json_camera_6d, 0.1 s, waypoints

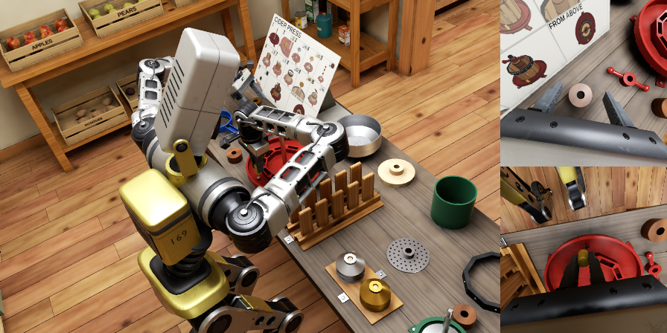R 24 -1 1495, 15 71 69, -53 -53 66, 18. L 25 -235 1775, 63 70 33, -44 68 -59, 76. Base. Camera 1139, -16 -71 -69
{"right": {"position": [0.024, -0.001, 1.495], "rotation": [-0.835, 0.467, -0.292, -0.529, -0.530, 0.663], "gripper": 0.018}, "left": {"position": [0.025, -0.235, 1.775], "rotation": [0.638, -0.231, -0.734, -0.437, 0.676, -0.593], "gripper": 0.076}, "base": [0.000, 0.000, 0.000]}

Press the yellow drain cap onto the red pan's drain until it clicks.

{"right": {"position": [0.018, 0.002, 1.501], "rotation": [-0.833, 0.470, -0.293, -0.532, -0.531, 0.660], "gripper": 0.000}, "left": {"position": [0.025, -0.235, 1.775], "rotation": [0.638, -0.230, -0.735, -0.439, 0.676, -0.592], "gripper": 0.076}, "base": [0.000, 0.000, 0.000]}
